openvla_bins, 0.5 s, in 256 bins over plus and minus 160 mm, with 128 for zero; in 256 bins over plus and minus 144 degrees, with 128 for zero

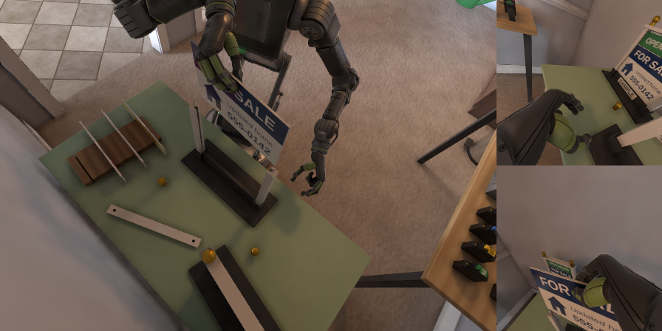R -26 -172 541, 44 80 41, -61 60 -52, 0, tips 16 40 124, 20 55 125, 4 52 125, -13 48 121, -28 51 109. L 185 73 926, -74 61 27, -59 -79 16, 47, tips 15 -16 124, 24 -78 126, 6 -78 125, -10 -40 66, -21 -39 59. Base. Camera 961, 10 -43 -90

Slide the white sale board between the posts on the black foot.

127 129 130 127 125 127 1 128 127 128 128 127 127 128 130 129 128 127 127 128 128 128 128 128 128 128 128 128 124 128 128 128 128 128 128 128 128 128 128 128 128 128 128 128 128 128 128
